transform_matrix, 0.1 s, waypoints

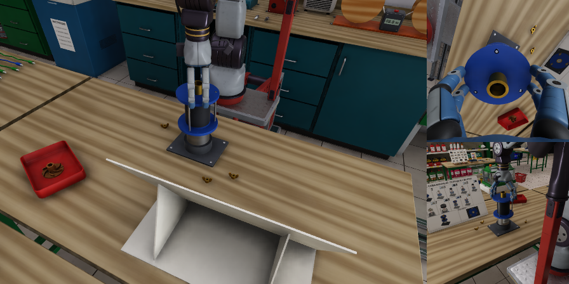R 671 60 217, 0 0 -100, 87 50 0, 111, tips 19 -64 148, 18 63 147, -18 63 148, -18 -64 147. Base. Camera 1255 375 611, -68 -30 -66, -43 90 3
matrix: -0.501 0.866 0.002 0.671 0.866 0.501 0.000 0.060 -0.001 0.001 -1.000 0.217; gripper: 0.111; thumb: 0.019 -0.064 0.148; index: 0.018 0.063 0.147; middle: -0.018 0.063 0.148; ring: -0.018 -0.064 0.147
base: 0.000 0.000 0.000

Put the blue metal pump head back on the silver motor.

matrix: -0.490 0.872 0.006 0.671 0.872 0.490 0.000 0.060 -0.003 0.005 -1.000 0.209; gripper: 0.096; thumb: 0.018 -0.027 0.148; index: 0.020 0.006 0.142; middle: -0.016 0.006 0.143; ring: -0.016 -0.005 0.142
